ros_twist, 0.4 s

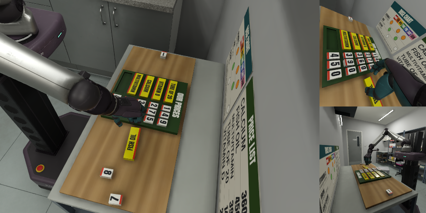R 493 -141 83, 1 0 -100, 72 69 0, 46, tips 15 17 124, 24 78 126, 6 77 125, -10 40 66, -21 39 60. Base. Camera 642 -515 682, -8 61 -79, 97 22 7

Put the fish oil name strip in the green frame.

twist: {linear: {x: 0.057, y: -0.040, z: 0.054}, angular: {x: 0.00, y: 0.00, z: 0.00}}
gripper: {position: 0.048}
thumb: {thumb_x: 0.000, thumb_y: 0.000, thumb_z: 0.000}
index: {index_x: 0.000, index_y: 0.000, index_z: 0.000}
middle: {middle_x: 0.000, middle_y: 0.000, middle_z: 0.000}
ring: {ring_x: 0.000, ring_y: 0.000, ring_z: 0.000}
little: {little_x: 0.000, little_y: 0.000, little_z: 0.000}
cmd_vel: {linear: {x: 0.000, y: 0.000}, angular: {z: 0.000}}
